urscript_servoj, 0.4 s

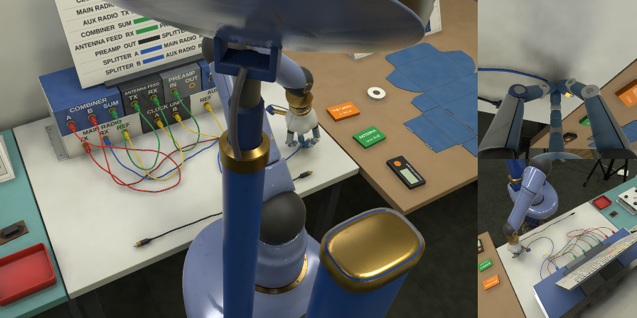R joints 0 45 -51 115 50 33 2, 385 -316 26, 2 -21 -98, 12 -97 21, 5, tips 0 -11 143, 9 2 145, -11 3 145. Torso joints 505. Base. Camera -390 350 1024, 59 -34 -73, -49 -87 2
servoj([-0.0065, 0.7884, -0.8831, 2.0141, 0.8734, 0.5747, 0.0402])
rq_move(246)
set_thumb([0.000, -0.011, 0.143])
set_index([0.009, 0.002, 0.145])
set_middle([-0.011, 0.003, 0.145])
set_torso([0.505])
set_base([0.000, 0.000, 0.0000])

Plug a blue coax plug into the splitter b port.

servoj([-0.0112, 0.7842, -0.8904, 2.0142, 0.8668, 0.5799, 0.0449])
rq_move(255)
set_thumb([0.000, -0.006, 0.141])
set_index([-0.006, -0.003, 0.136])
set_middle([0.004, -0.002, 0.137])
set_base([0.000, 0.000, 0.0001])
